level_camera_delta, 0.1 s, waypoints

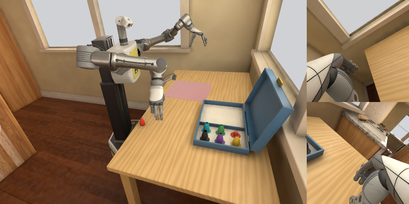R -11 500 716, 1 100 -1, -19 -1 -98, 36, tips 14 25 134, 26 77 135, 6 77 135, -11 44 71. L 352 356 1519, 0 100 0, -99 0 15, 104, tips 9 10 133, 25 -112 135, 6 -113 135, -11 -113 131. Base. Camera 601, -5 51 86, 100 9 0

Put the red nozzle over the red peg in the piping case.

R436507538501512501499t500500500i500499501m501500499r500500500 L500500500500500500500 B501500500
